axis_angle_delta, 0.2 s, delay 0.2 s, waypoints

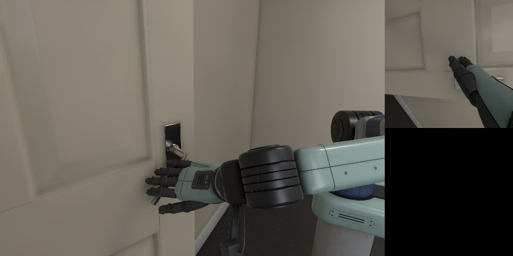R 307 484 935, 22 -63 -75, 97 19 12, 33, tips 55 104 74, 27 146 93, 4 158 97, -18 146 96, -40 125 83. Camera 89 923 1278, 44 -83 -34, -88 -47 -1

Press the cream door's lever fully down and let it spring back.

position: 0.9 1.6 1.0; rotation: 0.96 -0.28 -0.06 10.7; gripper: 2.7; thumb: 0.0 0.0 0.0; index: 0.4 -0.5 0.7; middle: 0.0 -0.7 0.8; ring: 0.1 -0.2 0.3; little: 0.0 -0.3 0.3
